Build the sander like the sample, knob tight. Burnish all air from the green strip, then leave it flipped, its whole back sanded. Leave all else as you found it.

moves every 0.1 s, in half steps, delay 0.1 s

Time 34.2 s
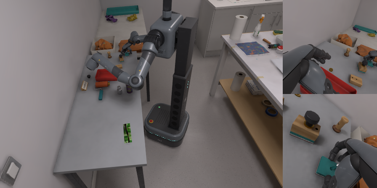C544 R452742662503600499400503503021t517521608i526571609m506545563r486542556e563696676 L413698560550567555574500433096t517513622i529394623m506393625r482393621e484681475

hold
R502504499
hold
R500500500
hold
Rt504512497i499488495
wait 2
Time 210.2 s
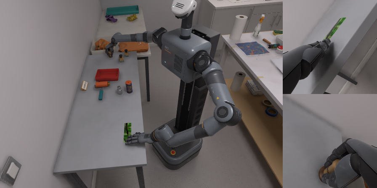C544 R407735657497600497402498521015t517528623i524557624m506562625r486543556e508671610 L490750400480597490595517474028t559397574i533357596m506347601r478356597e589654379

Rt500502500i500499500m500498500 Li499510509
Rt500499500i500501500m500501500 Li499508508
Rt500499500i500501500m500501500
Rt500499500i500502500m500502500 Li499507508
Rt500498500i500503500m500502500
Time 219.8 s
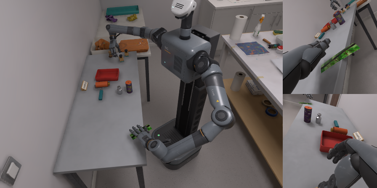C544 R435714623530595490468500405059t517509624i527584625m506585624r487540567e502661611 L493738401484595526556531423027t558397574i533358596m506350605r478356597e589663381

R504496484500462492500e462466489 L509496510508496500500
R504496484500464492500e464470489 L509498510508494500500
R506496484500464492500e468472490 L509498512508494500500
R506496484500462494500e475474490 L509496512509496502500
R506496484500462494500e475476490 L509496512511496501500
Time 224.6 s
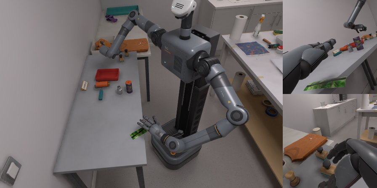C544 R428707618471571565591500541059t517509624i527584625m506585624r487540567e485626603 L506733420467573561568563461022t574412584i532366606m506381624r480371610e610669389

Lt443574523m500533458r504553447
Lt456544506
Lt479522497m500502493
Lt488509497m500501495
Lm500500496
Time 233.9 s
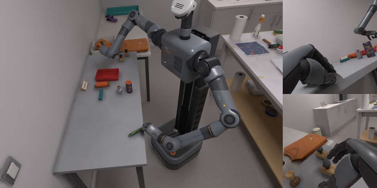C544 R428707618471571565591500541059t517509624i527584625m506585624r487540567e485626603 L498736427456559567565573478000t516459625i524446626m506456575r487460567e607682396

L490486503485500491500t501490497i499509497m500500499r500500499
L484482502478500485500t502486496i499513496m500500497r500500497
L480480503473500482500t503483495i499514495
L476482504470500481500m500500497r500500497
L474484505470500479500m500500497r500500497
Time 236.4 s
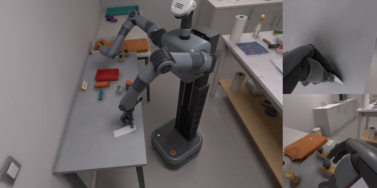C544 R427707618471571565591500541059t517509624i527584625m506585624r487540567e485626603 L473735428530583453577450460000t513456624i524448625m506455564r486457556e520608421

hold
hold
hold
hold
hold
hold
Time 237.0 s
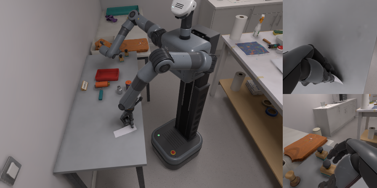C544 R427707618471571565591500541059t517509624i527584625m506585624r487540567e485626603 L473736428531582452577449461000t513456624i524448625m506455564r486457556e519608423

Lt504489496i499512495r500500501
Lt504499499i500503498m500500502r500501504
L501500502t503512501i501491500m500501507r500503507
L499500504t503514500i502483501m500501509r500501506
L494500510t503518499i501484500m500501508r500500506
L491498513t501511499i501492500m500500505r500500504
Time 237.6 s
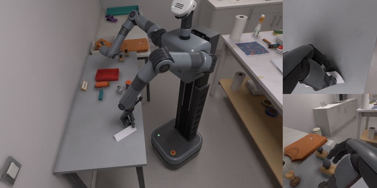C544 R427706618471571565591500541059t517509624i527584625m506585624r487540567e485626603 L472736429531582452577449461007t516468624i525434626m506456573r487459564e518608424

L488500518499502498500t500506499i500499499r500501503
L485498522t500501500i500501500
L484484527
L482470527
L487470520
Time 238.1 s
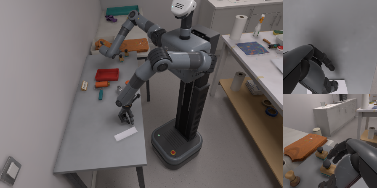C544 R427707618471571565591500541059t517509624i527584625m506585624r487540567e485626603 L469733435531582452576448461013t517474623i525433625m506456575r487460567e517609427

L495478512
L497486505
hold
hold
hold
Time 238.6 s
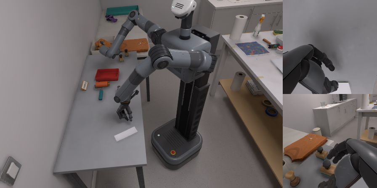C544 R427706618471571565591500541059t517509624i527584625m506585624r487540567e485626603 L467729437531582452576448461013t517474623i525433625m506456575r487460567e518606428

R500500494500504500500
R500498484500510500500 L500500500
R498498469501520502500
R498498459501528502500
R499500457500530500500e476542488
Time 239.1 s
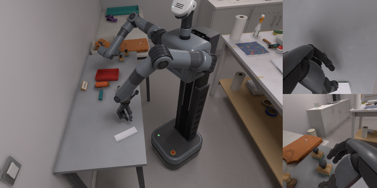C544 R428706613478570567595501531059t517509624i527584625m506585624r487540567e484630603 L467729437531582452576448461013t517474623i525433625m506456575r487460567e518606428

R497500457502530499500e467518476
R497498457502528499500e460496467
R497496457500528500500e459484461 Le500498500
R497496457500528500500e461482461
R498496453500532500500e465486462
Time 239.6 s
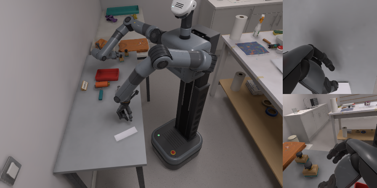C544 R428706602497570571600500503059t517509624i527584625m506585624r487540567e475634597 L467729437531582452576448461013t517474623i525433625m506456575r487460567e518606428

R497494449500536500500e462492458
R497496447502538499500e463490454
R496496445502538499500e465492453
R498496445500538500500e471496460
R498496447500540500500e477504467
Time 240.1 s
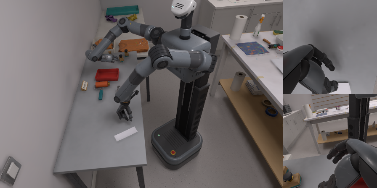C544 R428705588522569569595500470059t517509624i527584625m506585624r487540567e465631585 L467729437531582452576448461013t517474623i525433625m506456575r487460567e518606428

R499498449500540500500e479504468
R499498449500538500500e485506475
R499498449500538500500e486508479
R501498448500540500500e492506486
R501498448500540500500e493504487
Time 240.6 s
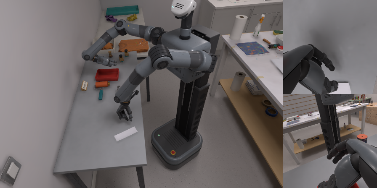C544 R428704573545569557578500437059t517509624i527584625m506585624r487540567e460632577 L467729437531582452576448461013t517474623i525433625m506456575r487460567e518606428

R501498448500538500500
R501498450500538500500
R499496451500538500500
R500498452500538500500
R500498454500536500500
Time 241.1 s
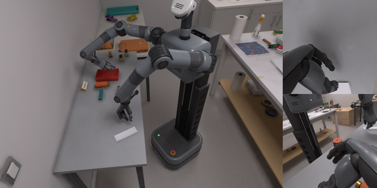C544 R429704558562569537551500414059t517509624i527584625m506585624r487540567e459633575 L467729437531582452576448461013t517474623i525433625m506456575r487460567e518606428

R501498465499528498500
R502498477500518500500
R501498487500510500500
hold
hold
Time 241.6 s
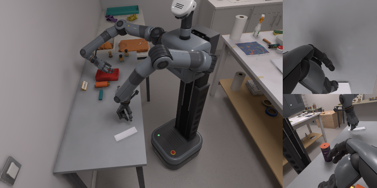C544 R429703551569568525534500406059t517509624i527584625m506585624r487540567e460633577 L467729437531582452576448461013t517474623i525433625m506456575r487460567e518606428

hold
B500500494
B500500480
R501500502 L501500502 B500500461
R502502506 B500500445
L498498507 B500500438
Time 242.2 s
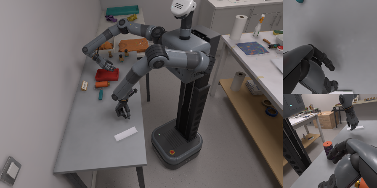C544 R433703560570568520527500404059t517509624i527584625m506585624r487540567e464633583 L463729444528582450573448455013t517474623i525433625m506456575r487460567e514606431

B500500442
R501498502 B500500454
R501496496 L503500495 B500500472
B500500490
R499498490 L502502493
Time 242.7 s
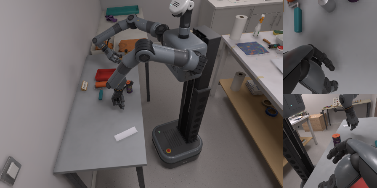C544 R444703585573568507510500400059t517509624i527584625m506585624r487540567e480633602 L453729465519582446564448444012t517474623i525433625m506456575r487460567e500606443

R498500494
L499500498
hold
hold
hold
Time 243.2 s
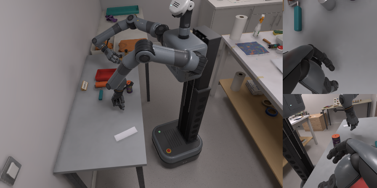C544 R443703583573568508511500401059t517509624i527584625m506585624r487540567e479633602 L454729463519582446564448444012t517474623i525433625m506456575r487460567e501606443

hold
R501502504500496500500 L506498490504498499500
R504504514500490500500 L511492479508494498500
R505506526500480500500 L519486460514486498500
R507508533500472500500 L527482443520480497500
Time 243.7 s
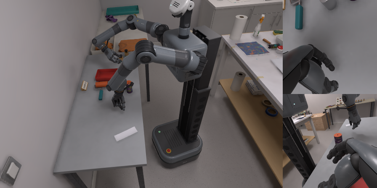C544 R444704587572568513518500402059t517509624i527584625m506585624r487540567e479634601 L456728459522585452567451444012t517474623i525433625m506456575r487460567e502604436

R508510539500466500500 L535478429526478495500
R509514543501462502500 L538476422528476495500
R510514545501460502500 L539476420528474495500
R510514547500460500500 L539476420528474495500
R511512549500460500500 L539476421528474497500
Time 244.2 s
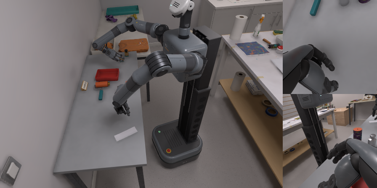C544 R446708598564569534547500412059t517509624i527584625m506585624r487540567e477636599 L465723442533592477576460449012t517474623i525433625m506456575r487460567e514603411

R511512549500460500500e502496501 L539476421528474497500
R511514551501462502500e506492507 L539476421528476497500e613544409
R511514549499462502500 L539476420529476499500e623556418
R513512548498460501500 L540478417529474501500e621550440
R510512547500460500500 L541476419530474503500e614538460
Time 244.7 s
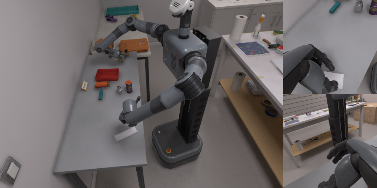C544 R448711612547570554576500434059t517509624i527584625m506585624r487540567e478636600 L476716422535593510586472459012t517474623i525433625m506456575r487460567e543613385

R511514549500460500500 L543478420528474503500e605532475
R511514551501462502500 L543478420528474503500
R513514550500462500500 L540478423528476505500
R513514550498462501500 L540478423526476506500
R511514551498462501500 L542480423527474507500
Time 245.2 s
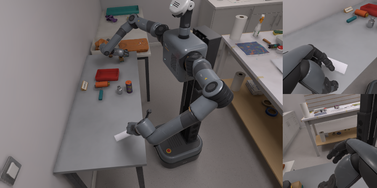C544 R450715626525570567594500466059t517509624i527584625m506585624r487540567e483633605 L487710402525587542595485474012t517474623i525433625m506456575r487460567e571620379

R511514551500462500500 L544480422527474507500
R513514550500460500500 L544480424527476509500
R513514550498460501500 L542480425527476509500
R512514546498464501500 L540482430525476508500
R509512541501468502500 L536484439522480507500
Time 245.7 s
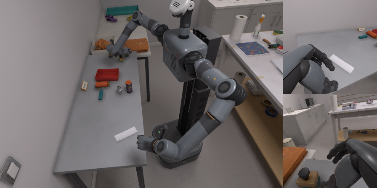C544 R453719640499571571600500502059t517509624i527584625m506585624r487540567e491630612 L498704382506575566600497495012t517474623i525433625m506456575r487460567e584621380

R506508531500476500500 L526490456516484504500
R505504519498486501500 L514494474511490503500
R500502508500494500500 L507498488
R501502502
L500500500
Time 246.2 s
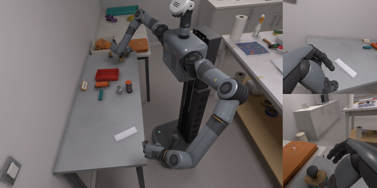C544 R453721646488571570598500517059t517509624i527584625m506585624r487540567e496628615 L503701374496567574600501505012t517474623i525433625m506456575r487460567e586621381

R500500500
R500500500
R500504506
R500512516
R500524531
R500534541
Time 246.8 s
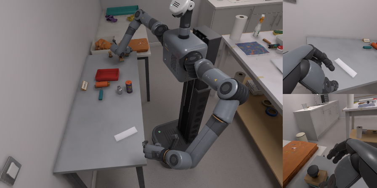C544 R454722648488570570599500517059t517509624i527584625m506585624r487540567e496629615 L503701374496567574600500505012t517474623i525433625m506456575r487460567e586621381

R500536541498500501500
R499536535
R497534530 L500500500
R496530524
R496524518
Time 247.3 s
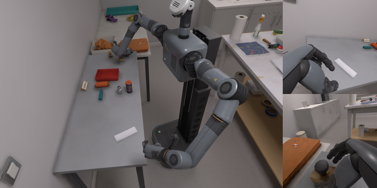C544 R453731658488571570599500517059t517509624i527584625m506585624r487540567e493635613 L503701374496567574600500505012t517474623i525433625m506456575r487460567e586621381

R497518513e489508490
hold
hold
R500500500
hold
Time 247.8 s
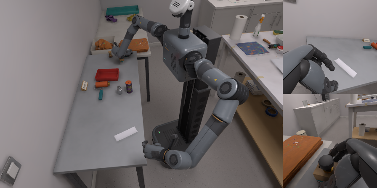C544 R452735661488571569599500517059t517509624i527584625m506585624r487540567e490638612 L503701374496567574600500505012t517474623i525433625m506456575r487460567e586621381

Rt500504500i500497500m500497500
Rt500506500i500495500m500495500
Rt500506500m500495500
Rt500505500i500495500m500495500
Rt500504500i500495500m500495500
Rt500503500i500495500m500495500
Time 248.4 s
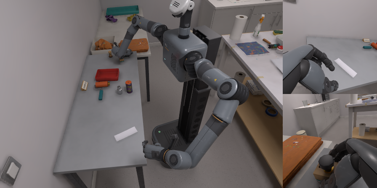C544 R452735661488571569599500517048t517515624i527579625m506580625r487540567e490638612 L503701374496567574600500505012t517474623i525433625m506456575r487460567e586621381

Rt500504500i500495500m500495500
Rt500499500i500495500m500495500
Rt500498500i500495500m500495500
Ri500495500m500495500
Ri500495500m500495500
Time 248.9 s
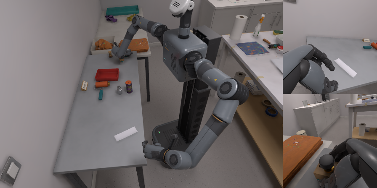C544 R452735661488571569599500517039t517516624i526572625m506572625r487540567e490638612 L503701374496567574600500505012t517474623i525433625m506456575r487460567e586621381

Ri500498500m500495500
Rt500508499i500498499m500498499
Rt501520497i500494498m500495497r500500497
Rt502530494i499489497m500490496
Rt503530492i499487496m500487495r500500497
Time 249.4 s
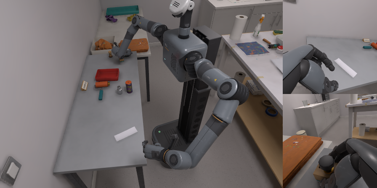C544 R452735661488571569599500517035t517517623i526569624m506569624r487540565e490638612 L503701374496567574600500505012t517474623i525433625m506456575r487460567e586621381

Rt503529492i499485496m500485495r500500497
Ri499484496r500500497
Rr500500497
Rr500500497
hold
R501500502r500501497
hold
R500492500
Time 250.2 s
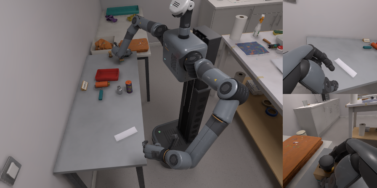C544 R452735661488571569599500517034t516518623i526569625m506569624r487541558e490638612 L503701374496567574600500505012t517474623i525433625m506456575r487460567e586621381

R500480500r500501499
R499460498500502500500
R500442494
R500436469500510500500r500501499
R501444434502524499500
